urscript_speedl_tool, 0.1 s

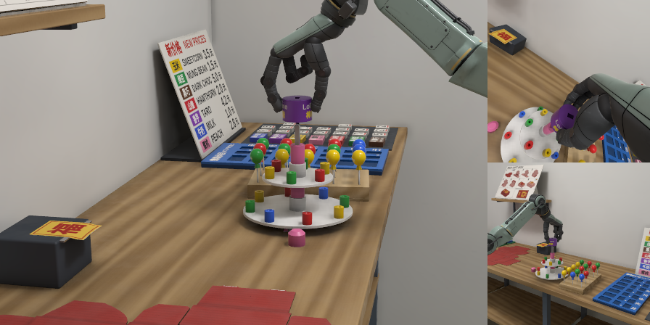R 94 249 1465, 1 100 1, -93 0 36, 48, tips 18 23 148, 31 89 150, 8 89 150, -14 52 67. Base. Camera 1324, 0 24 97, 100 2 0

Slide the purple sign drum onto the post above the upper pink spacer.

speedl(in_tool([0.009, 0.006, 0.058, 0.00, 0.00, 0.00]), a=5)
rq_move(184)
set_thumb([0.000, 0.000, 0.000])
set_index([0.000, 0.000, 0.000])
set_middle([0.000, 0.000, 0.000])
set_ring([0.000, 0.000, 0.000])
set_base([0.000, 0.000, 0.00])
